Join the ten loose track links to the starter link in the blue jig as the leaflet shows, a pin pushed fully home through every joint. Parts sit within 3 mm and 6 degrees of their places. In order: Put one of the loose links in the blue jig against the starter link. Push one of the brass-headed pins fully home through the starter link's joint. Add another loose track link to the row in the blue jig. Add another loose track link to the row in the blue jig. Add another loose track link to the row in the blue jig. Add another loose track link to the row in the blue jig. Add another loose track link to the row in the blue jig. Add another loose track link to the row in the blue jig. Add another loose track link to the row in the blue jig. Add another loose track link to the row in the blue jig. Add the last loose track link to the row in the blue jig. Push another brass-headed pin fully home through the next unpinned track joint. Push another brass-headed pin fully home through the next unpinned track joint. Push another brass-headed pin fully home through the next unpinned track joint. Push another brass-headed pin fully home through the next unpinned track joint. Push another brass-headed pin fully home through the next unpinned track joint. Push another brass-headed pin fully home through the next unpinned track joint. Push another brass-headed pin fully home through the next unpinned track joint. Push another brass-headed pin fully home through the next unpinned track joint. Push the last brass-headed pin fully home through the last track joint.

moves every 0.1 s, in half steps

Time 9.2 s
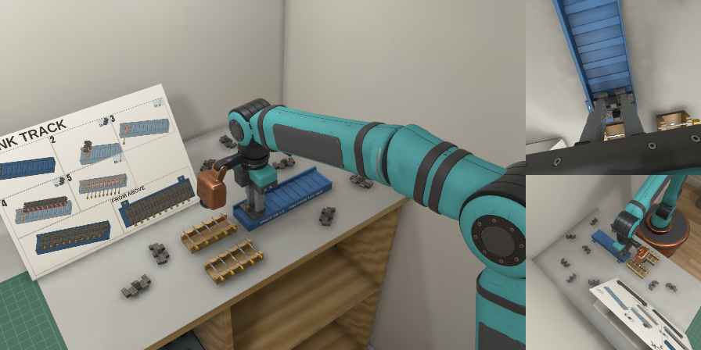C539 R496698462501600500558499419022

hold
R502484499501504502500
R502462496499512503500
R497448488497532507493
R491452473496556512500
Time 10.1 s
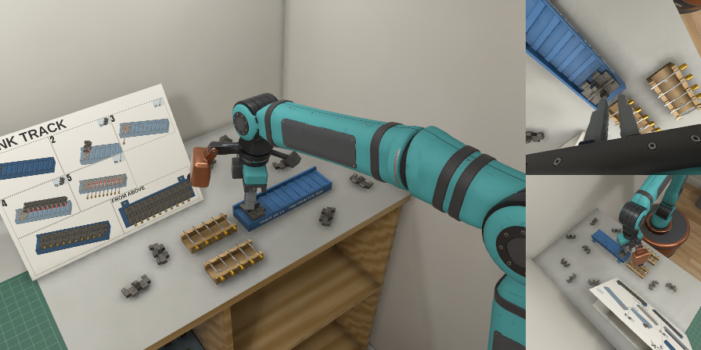C539 R492690455488599499506500400015

R478500448502596522500
R477504451505594523500
R478508452509594523500
R478510457511594522500
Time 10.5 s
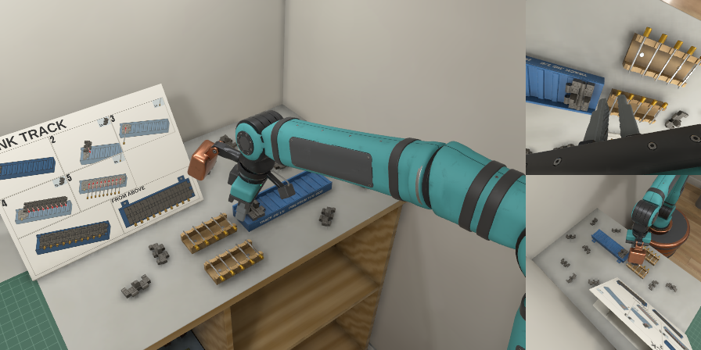C539 R488691447479597510455500410015

R479516466513592518500
R483524480512584516500
R488526491512566512500
R493520497
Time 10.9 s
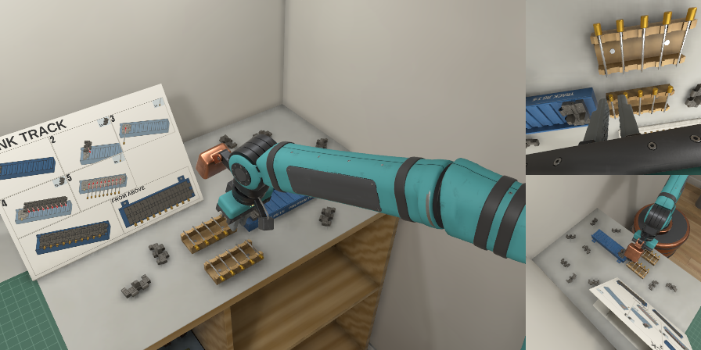C539 R486695444480594526421500438015

hold
hold
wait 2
R505510504500502500500
R506522510500504500500
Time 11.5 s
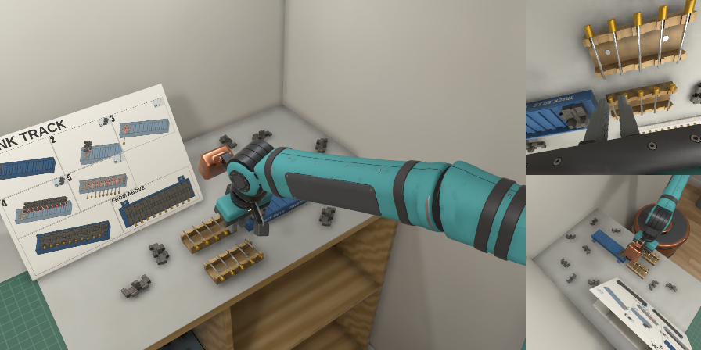C539 R485696444480594528419500442015

R504530514
R501528513
R501520509
R500512504
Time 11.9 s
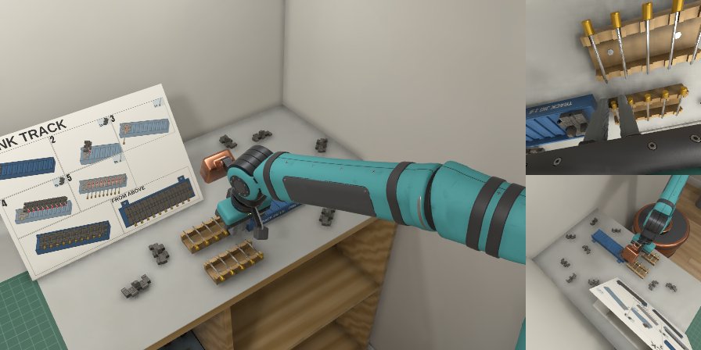C539 R485701446481594528418500443015

R501506502
hold
hold
R502498499500500500485
